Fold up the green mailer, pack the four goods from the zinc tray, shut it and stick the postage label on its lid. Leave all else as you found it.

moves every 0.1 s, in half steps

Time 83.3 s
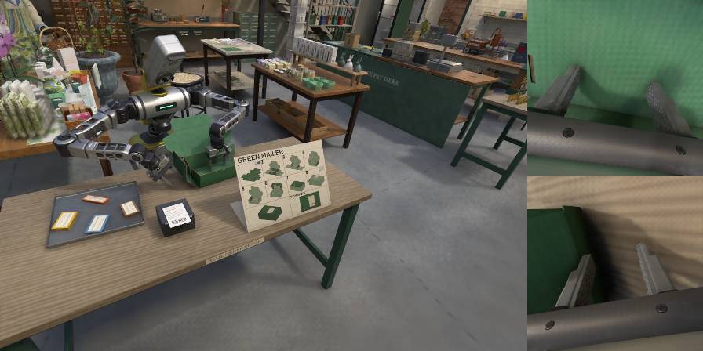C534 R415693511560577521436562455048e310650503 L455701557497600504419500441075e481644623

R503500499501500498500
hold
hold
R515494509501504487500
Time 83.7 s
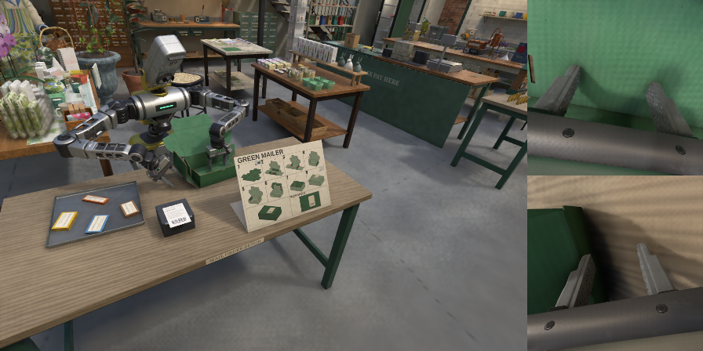C534 R415693511561576521437563455048e310650503 L455701557497600504419500441075e481644623

R529486518504510478500
R534486522503512475500
R534488522500510480500
R532490522500508485500
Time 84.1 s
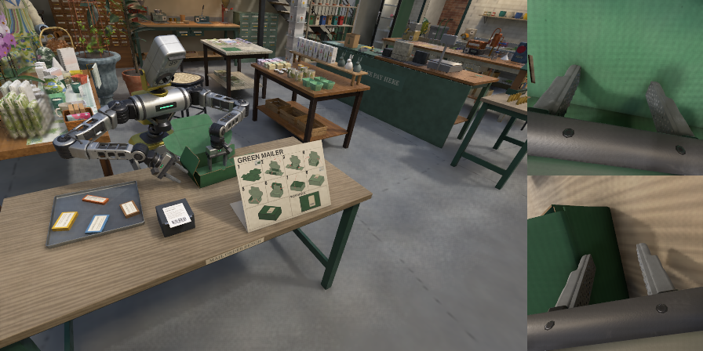C534 R422690516575565516445573460048e309651504 L455701557497600504419500441075e481644623

R530490521500508487500
R521492512500506491500
hold
R503500499
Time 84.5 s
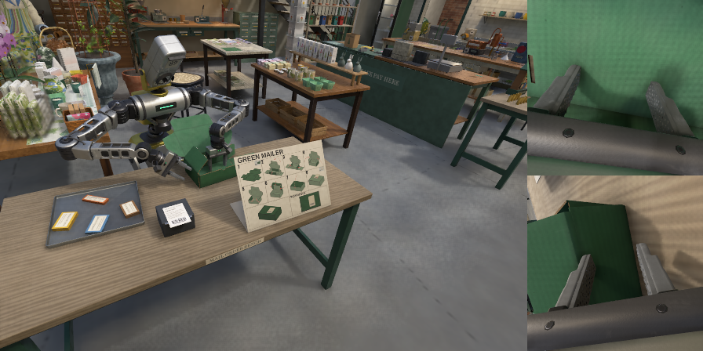C534 R425689518578561513447576462048e311653504 L455701557497600504419500441075e481644622

hold
R503498499
R504478502498502499500
R509460504497504496500
R526470515
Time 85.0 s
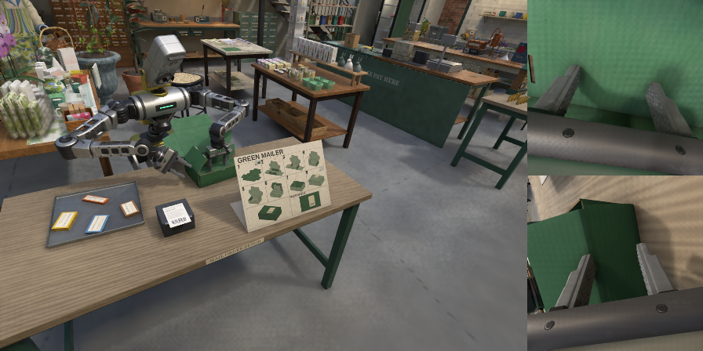C534 R426684519579560511448576462048e311651503 L455701557497600504419500441075e481644622

R539496525499502502500
R539510525493500510500e557504487
R530516521486500520500e566494487
R521522512478500532500
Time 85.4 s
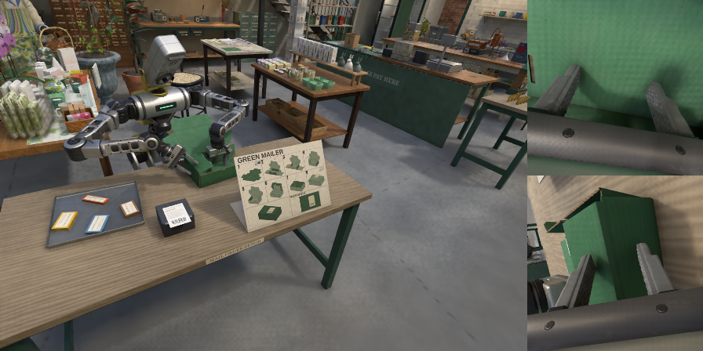C534 R433683524575565507443571458048e322652501 L455701557497600504419500441075e481644622

R512524503472500540500
R506524501472500542500
R506526501471500544500
R504528500469500543500
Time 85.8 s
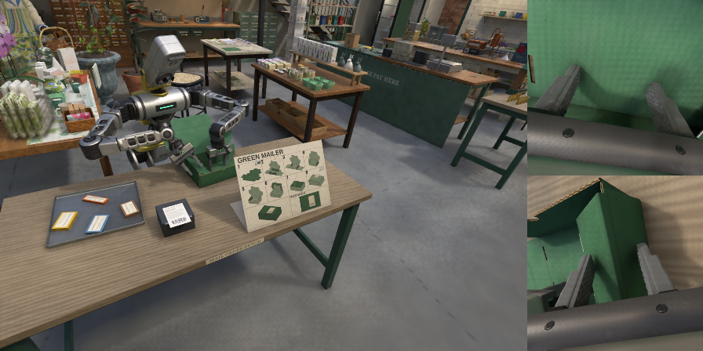C534 R435688525553584492426541447048e340648500 L455701557497600504419500441075e481644622

R501528498469500543500
R493530492469502543500e584474519
R488530488472502540500e568474519
R492520489484500525500e539484512
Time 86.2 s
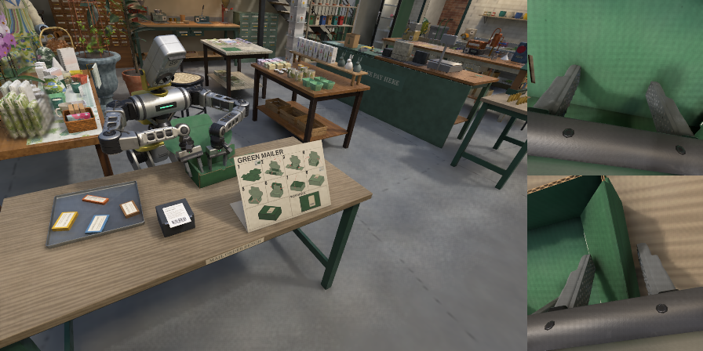C534 R434693525526592471419505442049e358642503 L455701557497600504419500441075e481644622

R494514493e513498506
Re500502500
hold
hold
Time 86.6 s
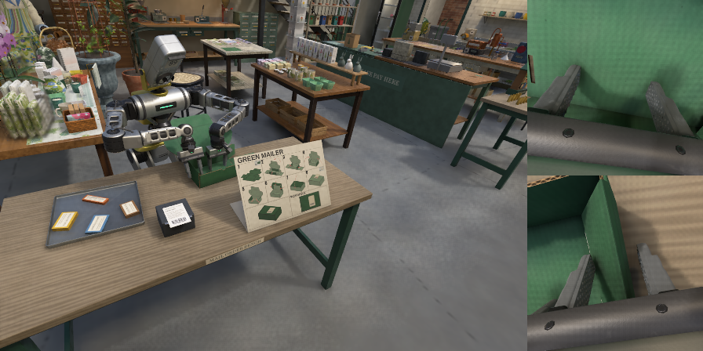C534 R433694524522592469419500442049e359641504 L455701557497600504419500441075e481644622

hold
hold
hold
R497506496499500502460
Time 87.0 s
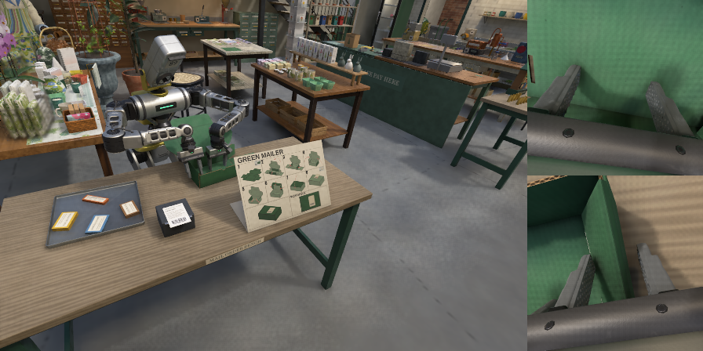C534 R433694524522592469419500442049e359641504 L455701557497600504419500441075e481644622

R494508493499500502460
R493508492502500501460
R498508495503500499490
R499508497501500503492 L499524502
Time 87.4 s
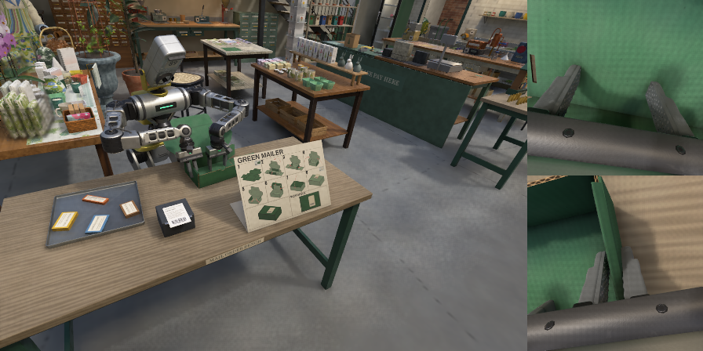C534 R432694523523592469418501442016e358642503 L455701557497600504419500441075e481644622

R499508497501500503492
R501508498501498503493
R503508499501498503494
R504508500502498501494
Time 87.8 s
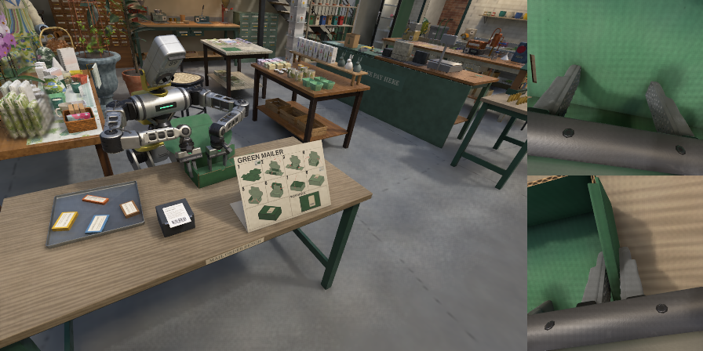C534 R431694523522592469419500442010e357642503 L455701557497600504419500441075e481644622

R504508500502500501495
R506508501500500500495
hold
hold
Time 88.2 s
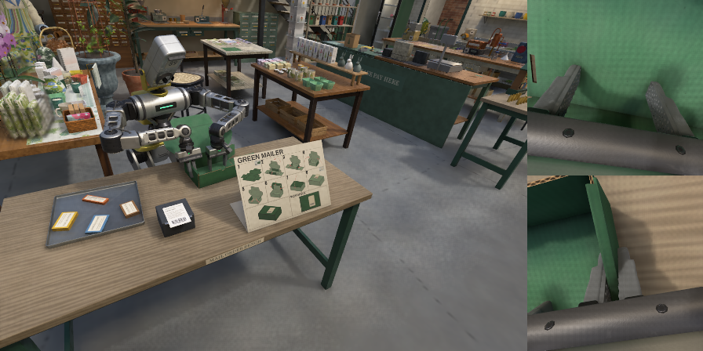C534 R431694523522592469418500442008e357642503 L455701557497600504419500441075e481644622

hold
hold
hold
R506520501502498501509
